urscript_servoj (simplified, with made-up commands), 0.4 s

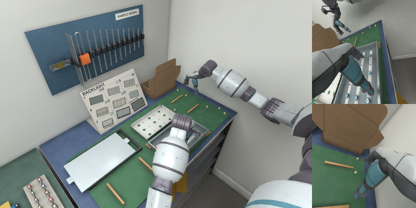R joints 41 46 -15 82 34 -71 25, 771 -559 950, 0 0 -100, 94 -33 0, 119, tips 21 -13 152, 30 129 154, 5 129 155. L joints 46 14 -56 109 40 -77 1, 523 -185 922, 0 -1 -100, -42 91 0, 119, tips 21 13 152, 29 -128 154, 6 -130 155. Torso joints 550. Base. Camera 162 448 1783, 52 -54 -65, -71 -70 1
right: servoj([0.7217, 0.8009, -0.2577, 1.4340, 0.5864, -1.2307, 0.4331])
right: rq_move(0)
right: set_thumb([0.021, -0.013, 0.152])
right: set_index([0.030, 0.129, 0.154])
right: set_middle([0.005, 0.129, 0.155])
left: servoj([0.8047, 0.2483, -0.9720, 1.9003, 0.6909, -1.3386, 0.0171])
left: rq_move(0)
left: set_thumb([0.021, 0.013, 0.152])
left: set_index([0.029, -0.128, 0.154])
left: set_middle([0.006, -0.130, 0.155])
set_torso([0.550])
set_base([0.000, 0.000, 0.0000])

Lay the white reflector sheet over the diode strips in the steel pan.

right: servoj([0.7197, 0.8108, -0.2725, 1.4379, 0.6939, -1.1858, 0.2741])
right: rq_move(71)
right: set_thumb([0.021, 0.008, 0.153])
right: set_index([0.030, 0.112, 0.155])
right: set_middle([0.005, 0.111, 0.155])
left: servoj([0.8497, 0.2692, -0.9405, 1.8456, 0.7960, -1.3215, -0.0849])
left: rq_move(60)
left: set_thumb([0.022, -0.005, 0.153])
left: set_index([0.029, -0.113, 0.155])
left: set_middle([0.006, -0.115, 0.155])
